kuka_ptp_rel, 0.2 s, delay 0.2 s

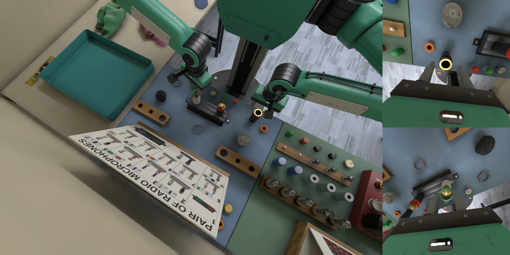R joints 112 27 -112 120 -79 71 -77, 451 -66 143, 1 -1 -100, -26 -97 1, 34. L joints 98 53 -106 139 86 -80 87, 377 194 99, 0 0 -100, 1 -100 0, 58. Torso joints 583. Base. Camera 766 139 745, -26 -21 -94, -53 84 -4

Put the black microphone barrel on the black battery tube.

R: PTP_REL {A1 -0.77, A2 -0.16, A3 -0.62, A4 0.10, A5 -1.14, A6 -0.61, A7 0.44}
R: GRIP(0.0)
L: PTP_REL {A1 -1.24, A2 -0.38, A3 -2.62, A4 -0.55, A5 -3.17, A6 1.92, A7 0.37}
SET_torso({t1 -1.0})
